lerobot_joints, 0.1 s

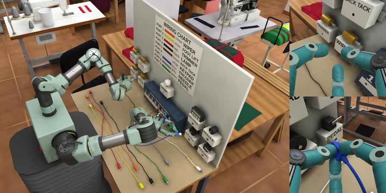R joints 106 23 -125 107 103 -149 -42, 606 -293 197, 59 -77 -25, -75 -40 -52, 9, tips 0 -11 145, 14 3 144, -12 3 143. L joints 112 18 -126 113 106 -146 -35, 594 234 223, 69 68 -25, 66 -43 62, 24, tips 0 14 146, 20 -12 146, -20 -11 146. Torso joints 298. Base. Camera -12 -955 1287, 39 63 -68, 86 -51 2
{"right_j1.pos": 105.8, "right_j2.pos": 23.3, "right_j3.pos": -125.0, "right_j4.pos": 106.5, "right_j5.pos": 103.5, "right_j6.pos": -149.1, "right_j7.pos": -42.3, "right_grip.pos": 6, "right_thumb_x.pos": 0.0, "right_thumb_y.pos": -10.8, "right_thumb_z.pos": 145.1, "right_index_x.pos": 13.9, "right_index_y.pos": 2.8, "right_index_z.pos": 144.5, "right_middle_x.pos": -12.0, "right_middle_y.pos": 2.6, "right_middle_z.pos": 143.1, "left_j1.pos": 111.7, "left_j2.pos": 17.5, "left_j3.pos": -126.3, "left_j4.pos": 112.6, "left_j5.pos": 105.8, "left_j6.pos": -146.3, "left_j7.pos": -34.7, "left_grip.pos": 17, "left_thumb_x.pos": 0.0, "left_thumb_y.pos": 13.7, "left_thumb_z.pos": 146.5, "left_index_x.pos": 19.8, "left_index_y.pos": -11.5, "left_index_z.pos": 146.2, "left_middle_x.pos": -20.1, "left_middle_y.pos": -11.1, "left_middle_z.pos": 146.1, "t1.pos": 297.8, "forward.pos": 0.0, "left.pos": 0.0, "turn_left.pos": 0.0}

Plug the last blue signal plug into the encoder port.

{"right_j1.pos": 100.6, "right_j2.pos": 25.0, "right_j3.pos": -122.7, "right_j4.pos": 101.2, "right_j5.pos": 86.6, "right_j6.pos": -144.2, "right_j7.pos": -63.5, "right_grip.pos": 0, "right_thumb_x.pos": 0.0, "right_thumb_y.pos": -4.1, "right_thumb_z.pos": 141.9, "right_index_x.pos": -7.7, "right_index_y.pos": -3.1, "right_index_z.pos": 132.1, "right_middle_x.pos": 9.0, "right_middle_y.pos": -2.5, "right_middle_z.pos": 130.9, "left_j1.pos": 111.8, "left_j2.pos": 17.5, "left_j3.pos": -126.3, "left_j4.pos": 112.6, "left_j5.pos": 105.9, "left_j6.pos": -146.3, "left_j7.pos": -34.7, "left_grip.pos": 17, "left_thumb_x.pos": 0.0, "left_thumb_y.pos": 13.7, "left_thumb_z.pos": 146.5, "left_index_x.pos": 19.9, "left_index_y.pos": -11.2, "left_index_z.pos": 145.7, "left_middle_x.pos": -19.5, "left_middle_y.pos": -11.0, "left_middle_z.pos": 145.5, "t1.pos": 297.3, "forward.pos": 0.0, "left.pos": 0.1, "turn_left.pos": 0.0}
